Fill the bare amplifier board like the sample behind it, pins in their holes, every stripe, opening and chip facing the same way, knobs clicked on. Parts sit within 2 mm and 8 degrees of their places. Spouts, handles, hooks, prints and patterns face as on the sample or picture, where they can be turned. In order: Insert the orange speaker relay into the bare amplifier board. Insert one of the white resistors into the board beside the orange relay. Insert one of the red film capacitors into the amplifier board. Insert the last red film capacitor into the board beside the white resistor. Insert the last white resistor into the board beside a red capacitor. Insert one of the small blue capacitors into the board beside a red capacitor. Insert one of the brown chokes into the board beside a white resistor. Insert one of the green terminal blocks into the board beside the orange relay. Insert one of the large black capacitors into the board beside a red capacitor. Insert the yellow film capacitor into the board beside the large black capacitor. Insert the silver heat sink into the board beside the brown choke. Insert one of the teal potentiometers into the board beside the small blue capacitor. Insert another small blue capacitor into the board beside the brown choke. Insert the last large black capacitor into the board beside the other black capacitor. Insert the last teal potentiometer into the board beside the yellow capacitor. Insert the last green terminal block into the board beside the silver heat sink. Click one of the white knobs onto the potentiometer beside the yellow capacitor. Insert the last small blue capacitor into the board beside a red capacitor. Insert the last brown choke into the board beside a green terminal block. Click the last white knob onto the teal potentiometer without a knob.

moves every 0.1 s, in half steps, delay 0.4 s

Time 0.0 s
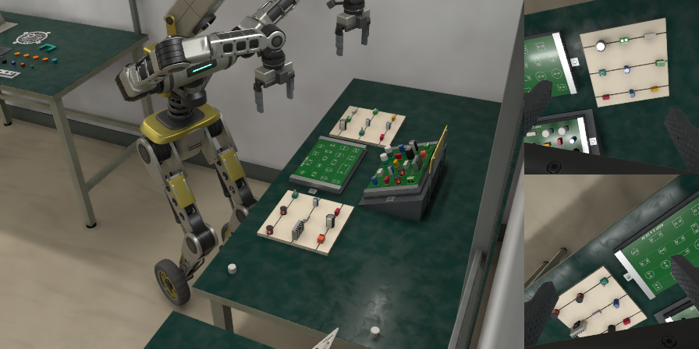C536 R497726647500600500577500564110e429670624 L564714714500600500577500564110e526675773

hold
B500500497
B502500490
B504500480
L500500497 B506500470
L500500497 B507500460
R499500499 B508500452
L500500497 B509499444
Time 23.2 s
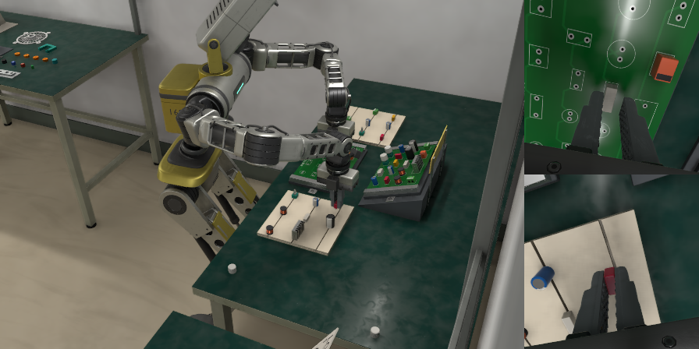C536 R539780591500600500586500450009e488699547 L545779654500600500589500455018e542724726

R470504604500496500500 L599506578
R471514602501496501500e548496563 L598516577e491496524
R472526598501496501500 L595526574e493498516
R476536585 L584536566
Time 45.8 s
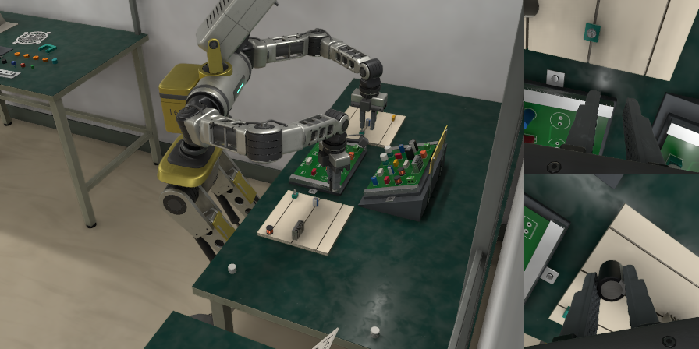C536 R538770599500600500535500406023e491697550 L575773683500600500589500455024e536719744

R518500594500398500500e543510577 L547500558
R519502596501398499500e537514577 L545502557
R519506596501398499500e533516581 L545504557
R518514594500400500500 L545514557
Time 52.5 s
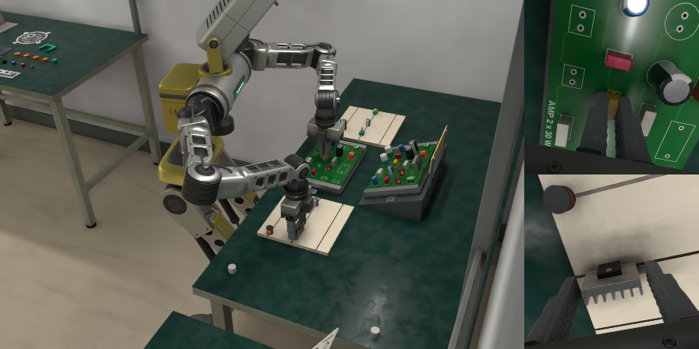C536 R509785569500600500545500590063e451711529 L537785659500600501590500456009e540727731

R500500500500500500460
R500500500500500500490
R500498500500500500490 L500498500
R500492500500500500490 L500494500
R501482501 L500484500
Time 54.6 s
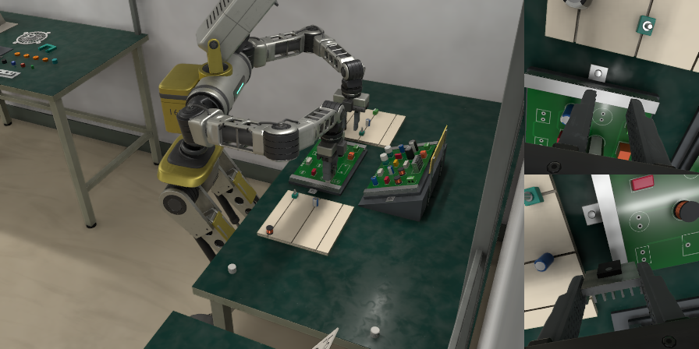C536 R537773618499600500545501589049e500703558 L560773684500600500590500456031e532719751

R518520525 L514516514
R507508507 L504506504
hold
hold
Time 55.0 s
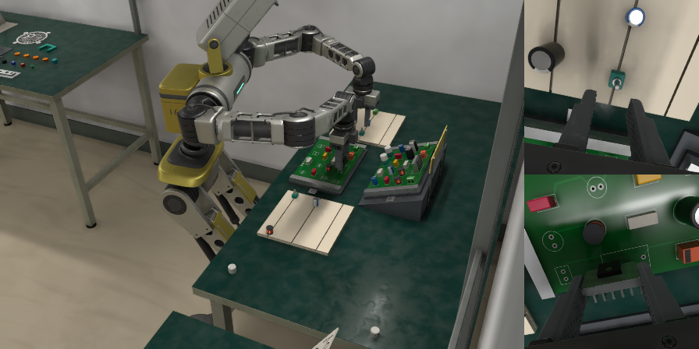C536 R549778641500600499545501589049e512708579 L572778697500600500590500456031e529720755

R500500500
L500500500
L500502500
R500502500 L500510500
R500504500 L500520500
R500506500 L500534500
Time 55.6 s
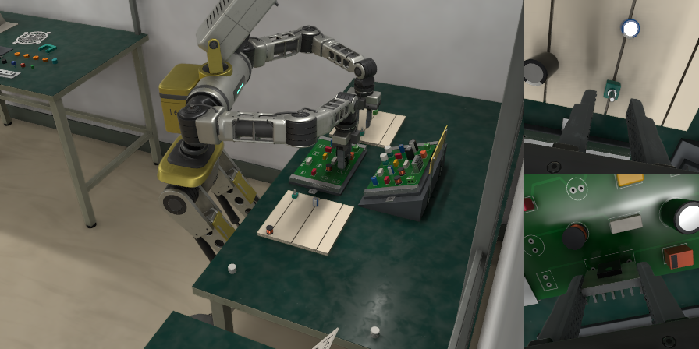C536 R551780643501600500545500589049e513710583 L573779698500600500590500456031e529721755

R500508500 L500540500
R500510500 L500532500
R500510500 L501518499
R500506500
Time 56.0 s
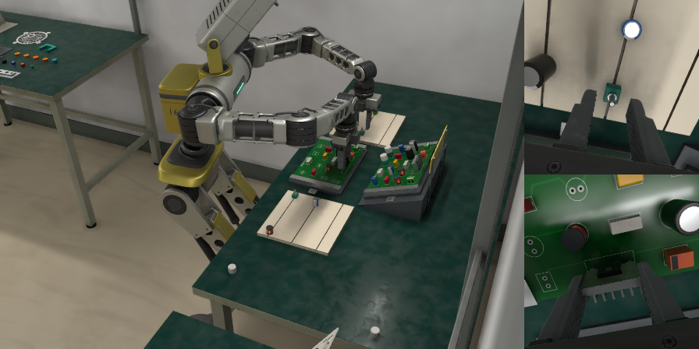C536 R551780643501600500545500589049e513710583 L573782699500600500590500456031e529721755

R500502500501500501500
hold
hold
R500502500500500500510 L500500500500500500469
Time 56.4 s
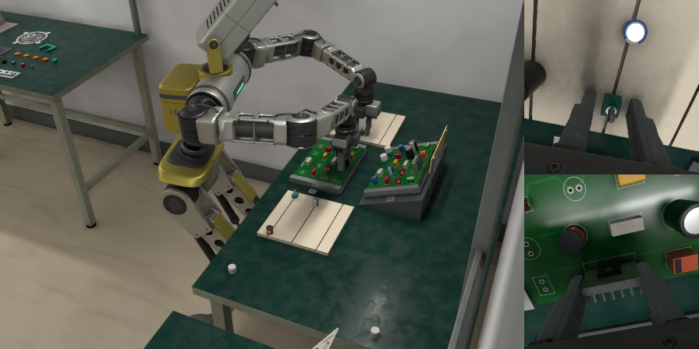C536 R551782643501600500545500590049e513711583 L573788699500600500590500456031e529724755

R500502500500500500508
hold
hold
R500498500 L500498500
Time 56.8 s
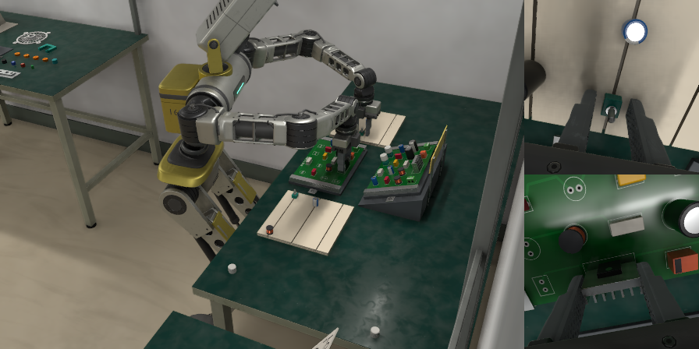C536 R551782643500600500545500590049e513711583 L573788698500600500590500456031e529724755

R500494500 L500490500
R500486500 L499480499
R500474500 L494460497
R499464499 L487442493e499472507
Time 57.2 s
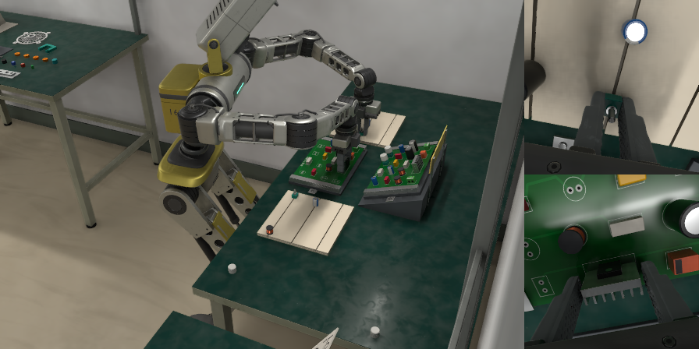C536 R551783643500600500545500590057e513711583 L573788698500600500590500456015e529724755

R496462493500506500500 L469438484
R491468486500516500473 L447448471
R478480465500538500500 L430470463
R463492443500562500500e475478440 L421488458
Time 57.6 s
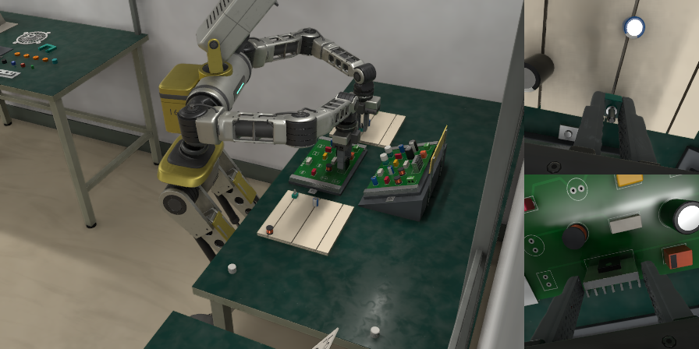C536 R551780643500600500545500590057e513710583 L573784698500600500590500456015e529723755

R453498425500580500500e463480423 L418498455
R446500415500592500500e453482416 L417502457
R443504409501598501500e446486418 L418506458
R443508409500598503500 L424508458
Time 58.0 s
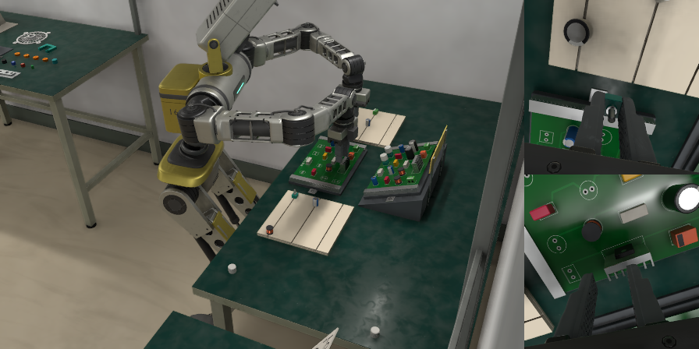C536 R547773637500600500562500578030e511705578 L560773692501600500590500456015e528718756

R446516412499596501500 L440520467
R449526418499592501500 L460532478
R459532436500574500500 L480540489
R471532455500550500500 L493540496
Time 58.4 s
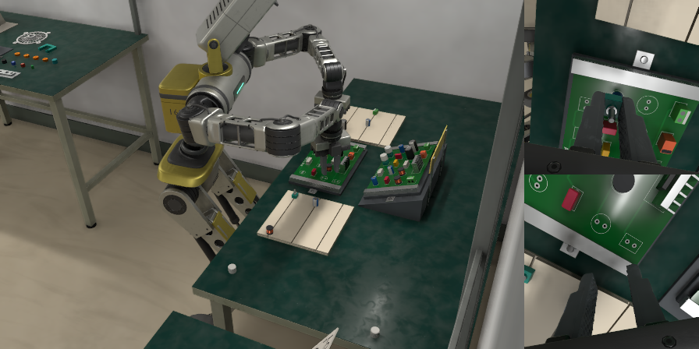C536 R536773619500600500598500521030e501701560 L543773682501600501590500456015e530719754

R484520476499526501500 L499526499
R496508493 L500510500
hold
hold
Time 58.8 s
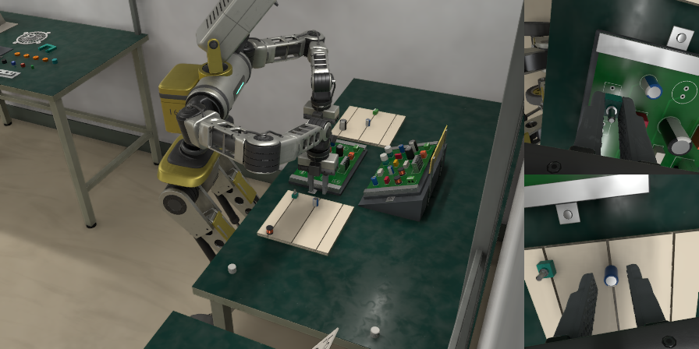C536 R527778604500600500594500466030e488703546 L535779678500600501590500456015e532723750

hold
R500506500 L500502500
R500514500 L501506501
R500526500 L501508501
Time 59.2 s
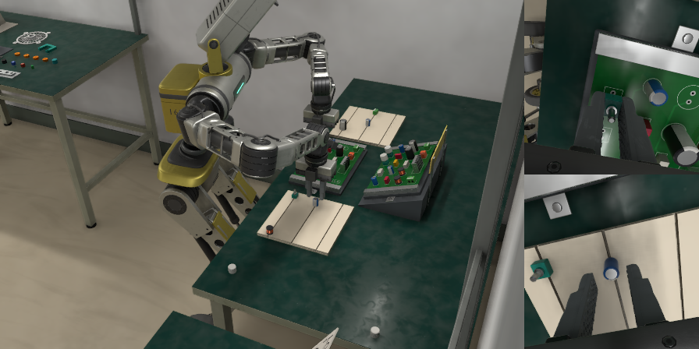C536 R525781601500600500589500455030e486704544 L535783678500600500590500456015e532725750

R500530500 L500508500
R499524501 L499508499
R500512500 L500508500
R500506500
L500502500
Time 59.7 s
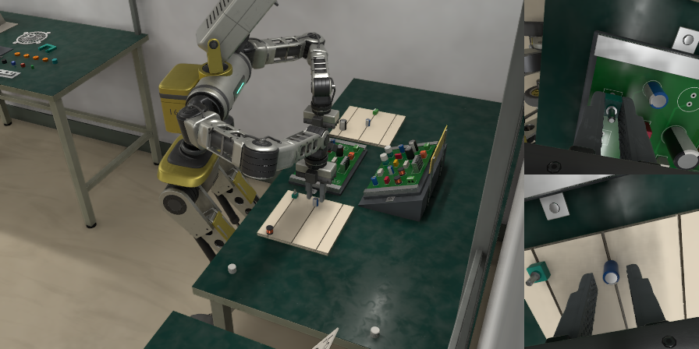C536 R525784601500600500590500456030e486706544 L535784678500600500590500456015e532725750

hold
hold
R500498500500500500470 L500500500500500500510
L500500500500500500508
